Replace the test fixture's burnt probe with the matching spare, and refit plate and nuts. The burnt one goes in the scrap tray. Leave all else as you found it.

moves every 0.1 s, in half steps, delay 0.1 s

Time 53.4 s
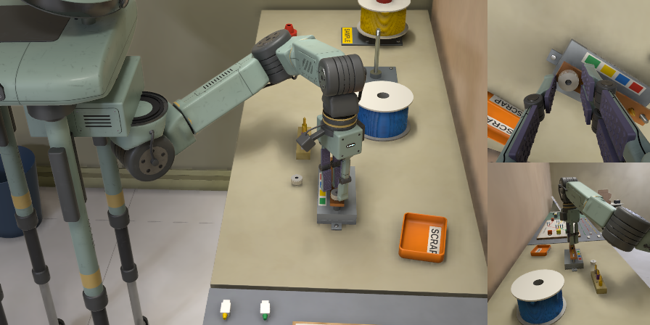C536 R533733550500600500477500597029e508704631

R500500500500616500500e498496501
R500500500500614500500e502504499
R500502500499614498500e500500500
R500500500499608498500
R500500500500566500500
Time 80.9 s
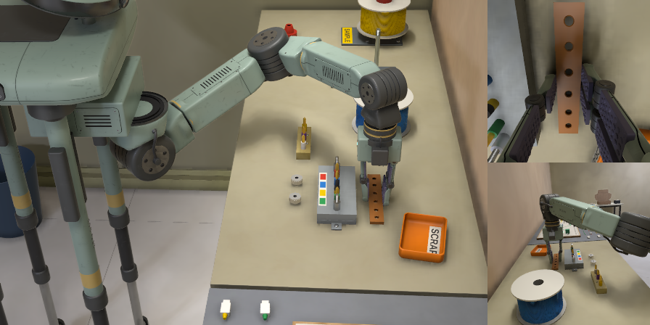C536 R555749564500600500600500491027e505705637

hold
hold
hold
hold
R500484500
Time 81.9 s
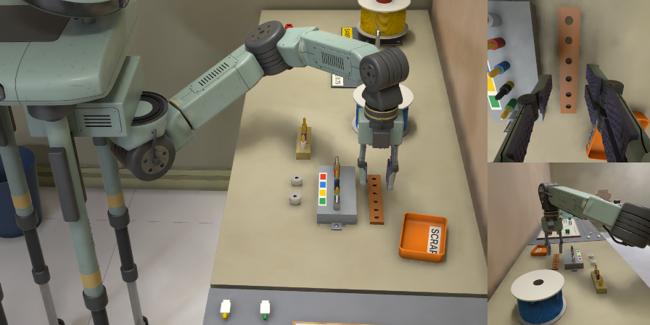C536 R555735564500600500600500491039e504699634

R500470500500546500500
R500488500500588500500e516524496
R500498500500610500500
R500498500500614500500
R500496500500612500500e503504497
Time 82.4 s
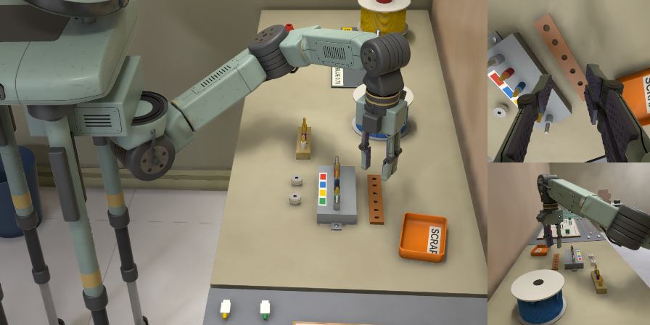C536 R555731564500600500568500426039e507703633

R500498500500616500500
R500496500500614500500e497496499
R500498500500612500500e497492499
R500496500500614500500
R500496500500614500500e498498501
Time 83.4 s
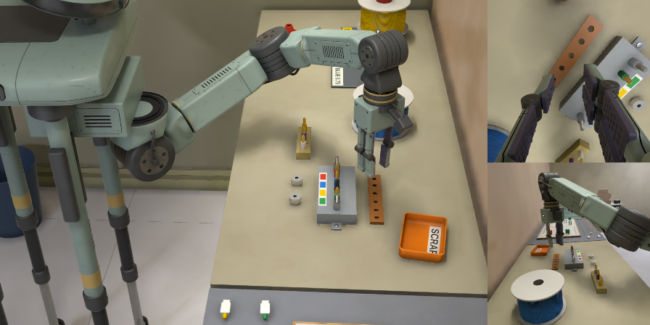C536 R552729564500600500410500456026e506703634

R444502501500532500500e474480530
R437502500500532500500e474482530
R435506501500532500500
R448516500501528502500
R468526500499520503500
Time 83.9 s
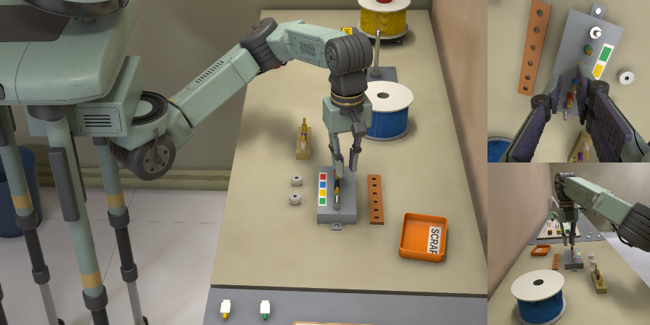C536 R536731564501600500401501484018e501701641

R485530500499512503500
R494526500
R500520500
R502516499
R502510499
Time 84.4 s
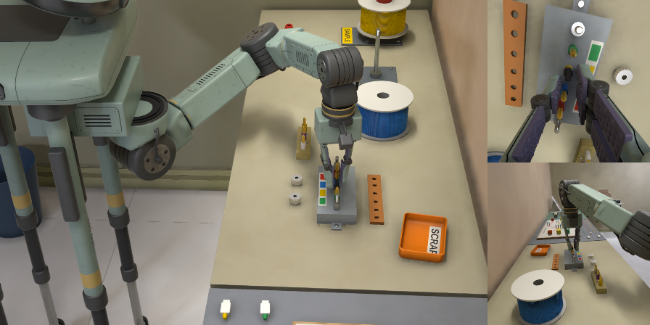C536 R534737564500600500401500490018e502705643

hold
hold
R500500500500500500482
hold
hold
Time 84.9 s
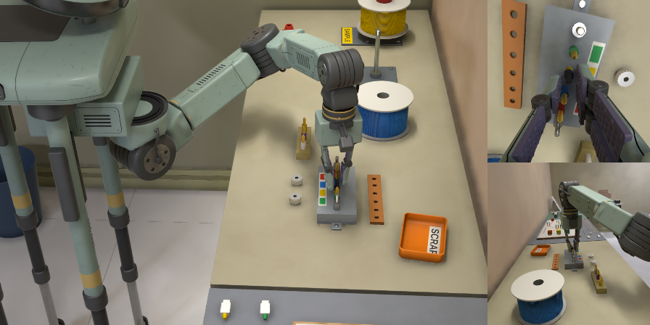C536 R535738564500600500401500490012e502706643

hold
hold
hold
hold
hold
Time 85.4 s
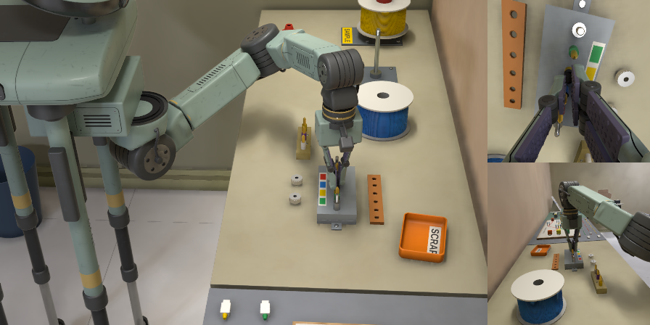C536 R535738564500600500401500490006e502706643

hold
hold
R500490500
R500482500
R500478500
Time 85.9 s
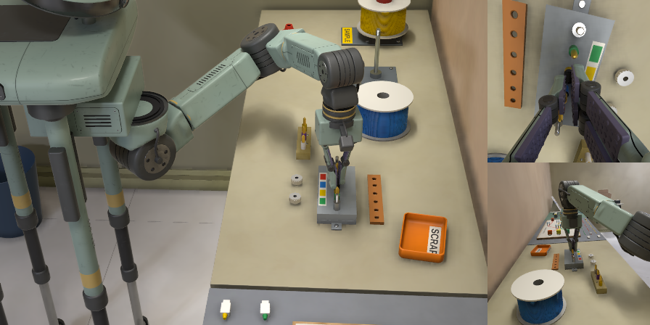C536 R535736564500600500401500490005e502705643

R500480500
R500478500
R498480501
R500482500
R500480500
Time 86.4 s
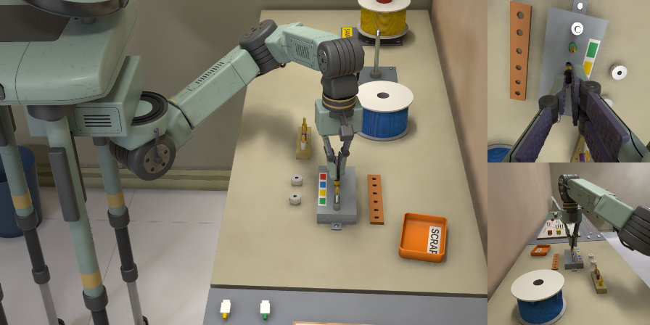C536 R534731564500600500401500490005e501702642

R500468500
R503456497
R522454480
R545456462499500498500
R563474444495500489500
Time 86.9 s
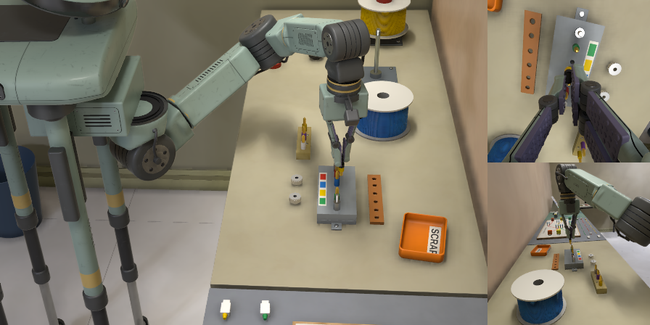C536 R539720560500600500401500490005e503697634

R577490434490500476500
R583500429487500469500
R583502429486500467500
R581502430484500467500
R579508430484500467500
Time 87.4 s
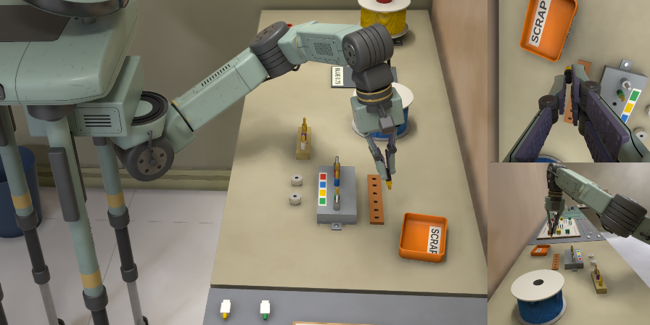C536 R560719542523597489403522489005e508696622

R568530444484500467500e518532492
R550550458486500467500e522560512
R529552477484500467500e514564535
R513542490485500469500
R502522499491500482500
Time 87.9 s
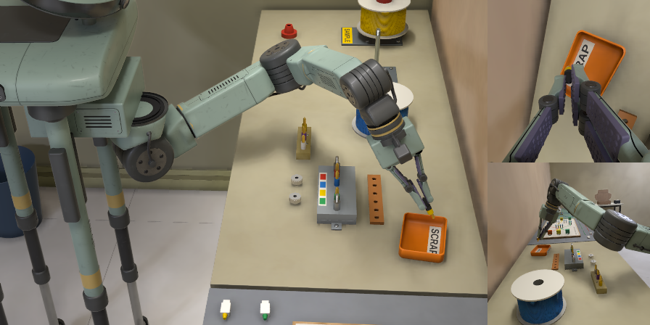C536 R571729533549584478413547484005e512707626

hold
hold
R500500500500500500500
R500504500
R501522502
R501540502
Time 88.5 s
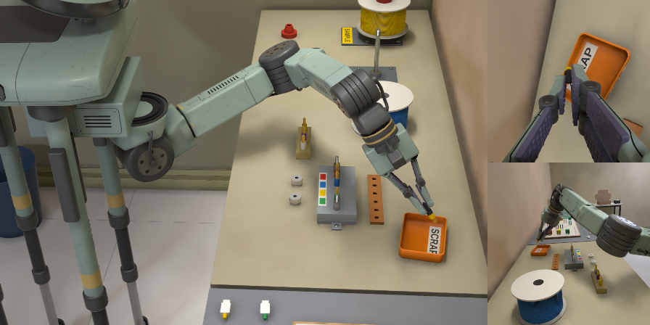C536 R571731532551583477414549483005e511709628

R501548502
R501546502
R500534500
R500524500
hold
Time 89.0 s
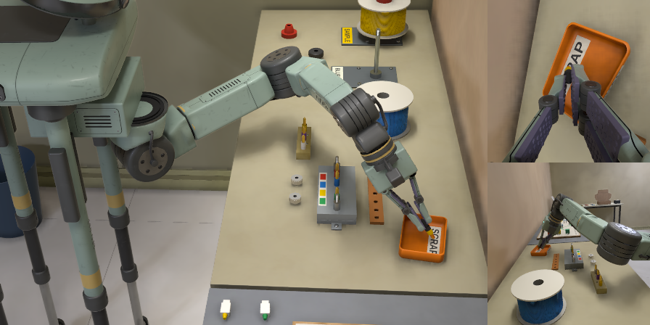C536 R571742533551583477414548483005e512714630

R500504500500500500513
hold
R500500500
hold
hold
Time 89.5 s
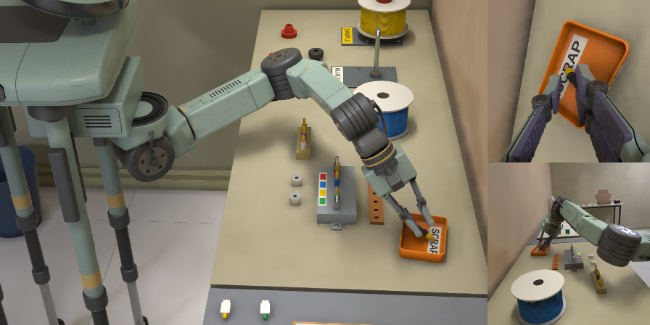C536 R571743533551583477414548483019e512714630

hold
hold
hold
R489482505
R477458512
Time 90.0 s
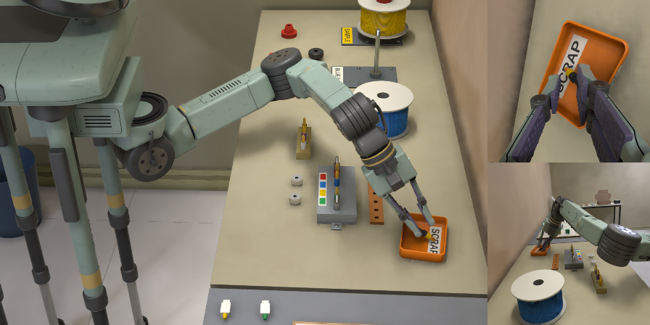C536 R571743533551583477414548483019e512713631

R475434517
R477426523502500504500
R469444550504500509500
R459472580506500515500
R455492594507500517500e467506561
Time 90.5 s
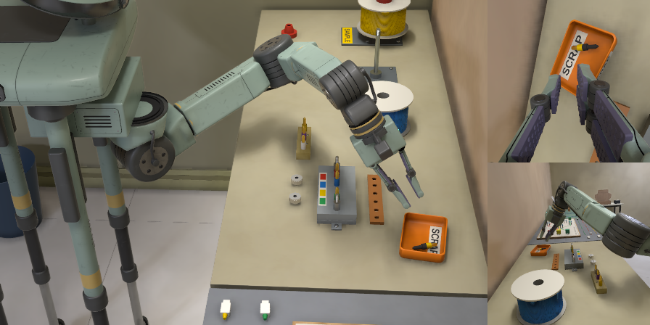C536 R563727542548585478412545484019e506706637

R455500594509500516500e468512559
R452504598509500518500
R453504597508500518500
R453504597508500518500
R453502595509500518500
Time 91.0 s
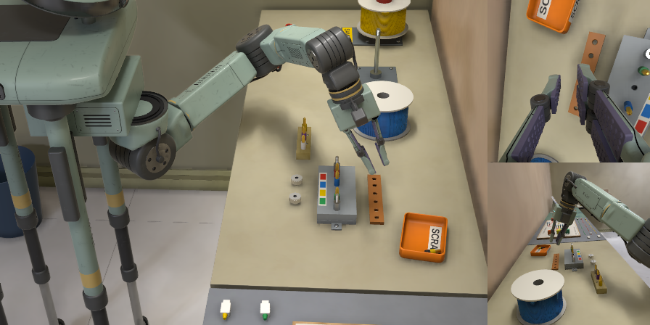C536 R551727567535592483407533486019e495710653

R452502598510500520500e435484553
R455502594508500518500e434482549
R453502595509500518500e428480547
R452502600509500518500e423480545
R452502598508498518500e426484537
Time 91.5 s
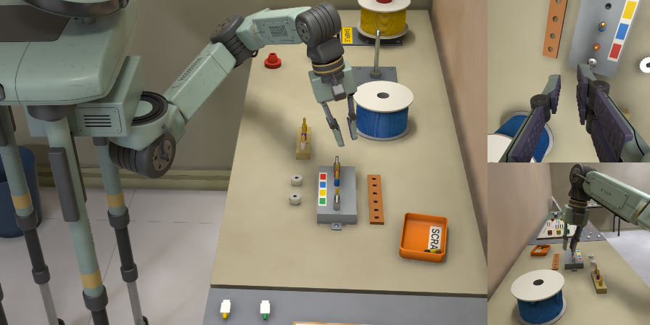C536 R538727592521597491403520489019e477706666

R453502597508498518500e422478532
R455502594509500518500e427482528
R453502597509500518500e427480522
R458508587507500517500e429482516
R463516574506500515500e443492515
